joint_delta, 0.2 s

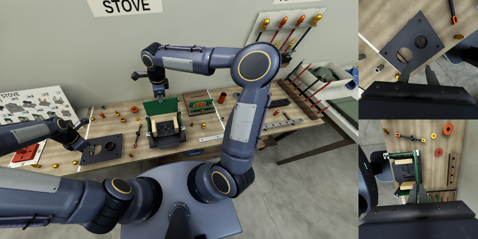R joints -15 37 27 82 -31 78 -41, 460 0 297, 0 3 -100, 100 0 0, 5. L joints 41 16 10 114 -29 43 -56, 342 410 141, 0 -1 -100, -71 -71 1, 38. Torso joints 477. Base. Camera 41 -13 756, 52 -11 -85, -20 -98 0

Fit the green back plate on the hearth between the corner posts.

R516509515516485482511495 L500499500500501501499500 B500500500
